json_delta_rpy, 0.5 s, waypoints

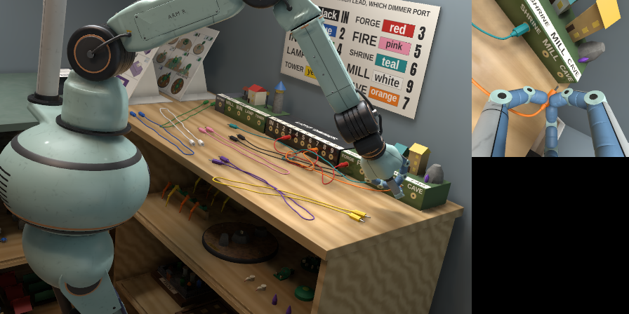R 592 -374 62, 71 -1 -70, 32 -88 34, 7, tips 0 -14 133, 6 3 130, -11 9 134. Base. Camera -437 -1158 539, 54 77 -34, 84 -54 11

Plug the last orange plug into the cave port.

{"arm": {"position": {"x": 26.6, "y": -2.3, "z": -27.7}, "rotation": {"roll": -1.7, "pitch": 1.4, "yaw": 2.6}, "grip": 0.00, "thumb": {"thumb_x": 0.0, "thumb_y": 4.9, "thumb_z": -3.0}, "index": {"index_x": -0.7, "index_y": 0.3, "index_z": 0.5}, "middle": {"middle_x": 3.3, "middle_y": -6.8, "middle_z": -4.3}}, "base": {"forward": 0.2, "left": 0.0, "turn_left": 0.0}}
